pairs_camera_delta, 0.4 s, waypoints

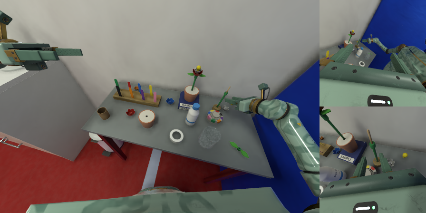R 400 -39 597, -24 -27 93, 96 -20 19, 37. L -270 -153 309, 99 -4 12, 13 50 -85, 110. Base. Camera 584, 0 -65 -76

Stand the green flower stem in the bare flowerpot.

R: position x=-9 y=-18 z=+57 rotation rx=-0.6 ry=+1.1 rz=+0.7 | L: position x=+0 y=+0 z=-1 | base forward=+0 left=+0 turn_left=+0.0
